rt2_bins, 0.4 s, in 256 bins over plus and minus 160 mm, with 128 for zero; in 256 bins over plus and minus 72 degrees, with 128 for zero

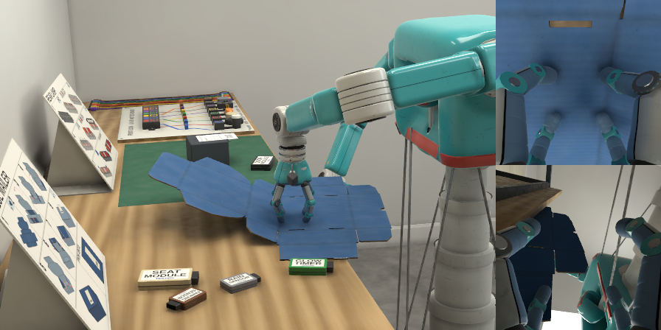R 243 -198 724, -1 100 0, -84 -1 54, 96, tips 0 -55 123, 54 0 123, 0 54 123, -54 0 124. L 444 104 817, 1 0 -100, 82 58 1, 60, tips 0 37 123, 37 0 123, 0 -37 123, -36 0 123. Base. Camera 713 1724 1372, -10 -96 -26, -99 12 -4

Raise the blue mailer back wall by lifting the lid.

0 128 128 128 128 128 128 61 128 128 128 128 128 128 128 128 128 128 128 128 128 128 124 128 129 128 133 128 128 128 128 128 128 128 128 128 128 128 128 128 128 128
